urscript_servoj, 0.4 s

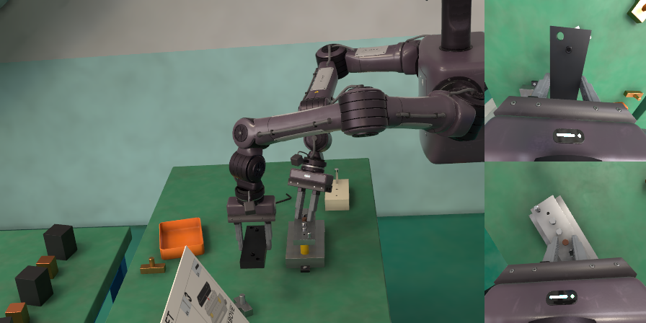R joints 86 22 -99 105 -53 -15 -76, 456 78 92, 22 41 -88, 89 -45 0, 26. L joints 114 39 -129 80 -69 22 39, 568 301 141, 0 0 -100, 100 0 0, 56. Torso joints 769. Base. Camera 363 1847 1053, 13 -91 -41, -99 -10 -9
servoj([1.4961, 0.3920, -1.7336, 1.8264, -0.9267, -0.2639, -1.3328]) # right
rq_move(195) # right
servoj([1.9856, 0.6769, -2.2530, 1.3921, -1.2111, 0.3803, 0.6721]) # left
rq_move(125) # left
set_torso([0.769])
set_base([0.000, 0.000, 0.0000])

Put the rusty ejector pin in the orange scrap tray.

servoj([1.4969, 0.3964, -1.7336, 1.8311, -0.9283, -0.2633, -1.3322]) # right
rq_move(255) # right
servoj([1.9940, 0.6783, -2.2510, 1.3973, -1.2183, 0.3819, 0.6730]) # left
rq_move(149) # left
set_base([0.000, 0.000, 0.0002])
